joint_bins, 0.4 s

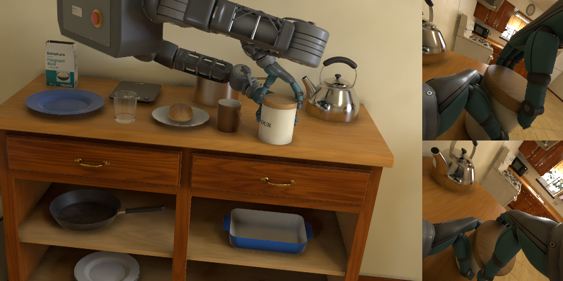R joints 71 54 -93 121 -140 98 -71, 467 -253 1038, -9 -6 -99, 75 -66 -3, 96, tips 15 -14 121, 21 111 120, 4 109 124, -13 108 121. L joints 44 -1 -69 58 100 -31 2, 472 -257 978, -49 -70 -52, -82 58 -1, 96, tips 15 17 119, 20 -105 124, 4 -103 126, -12 -100 122. Torso joints 501. Base. Camera -844 -1309 1595, 64 66 -39, 74 -67 8

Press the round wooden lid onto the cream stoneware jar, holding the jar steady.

127 128 127 128 127 127 128 255 129 121 126 129 133 126 128 134 126 127 132 126 128 128 128 128 128 128 128 255 129 133 126 128 121 125 128 121 128 128 125 128 128 128 128 128
